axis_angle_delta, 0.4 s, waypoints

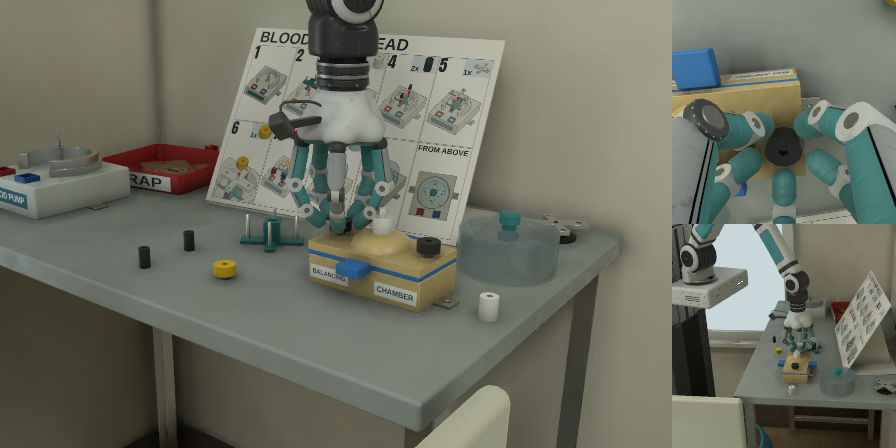R 541 -110 77, 0 0 -100, 70 72 0, 34, tips 0 -25 146, 24 -8 147, 15 20 146, -14 20 147, -23 -8 146. Base. Camera 2 -778 337, 59 75 -30, 79 -62 2

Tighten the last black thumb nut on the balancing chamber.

position: 0.0 0.0 0.0; rotation: -0.01 0.00 1.00 48.6; thumb: 0.0 -0.1 0.0; index: 0.0 0.0 0.0; middle: 0.0 0.0 0.1; ring: 0.0 0.0 0.0; little: -0.1 0.0 0.0
